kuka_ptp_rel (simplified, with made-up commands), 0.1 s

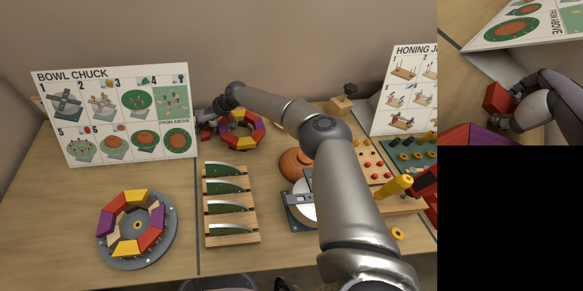R joints 87 20 70 54 -45 -49 -64, 600 -11 872, 0 0 -100, 21 98 0, 18, tips 13 18 105, 13 61 105, 5 36 62, -8 34 55. Torso joints 788. Base. Head -6 54. Camera 124 -9 1451, 58 -6 -81, -10 -100 0

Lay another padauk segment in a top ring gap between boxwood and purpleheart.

PTP_REL {A1 0.13, A2 0.02, A3 -0.01, A4 0.07, A5 0.01, A6 -0.05, A7 0.09}
GRIP(3.2)
SET_thumb({thumb_x 0.0, thumb_y 5.5, thumb_z -0.9})
